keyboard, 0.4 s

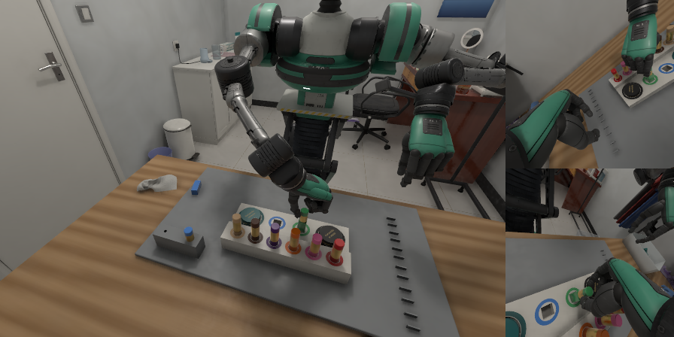R 125 412 393, 1 100 0, 93 -1 37, 11, tips 15 28 124, 15 66 125, 6 43 74, -10 40 66, -21 39 59. L 343 322 414, 0 100 1, 31 -1 95, 15, tips 15 -26 125, 16 -68 126, 6 -43 74, -10 -40 66, -21 -39 60. Base. Camera 1292, 0 59 81, 100 0 0

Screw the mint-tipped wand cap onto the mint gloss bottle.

R> q2 x8 thumb 0 5 0 index 1 -5 0
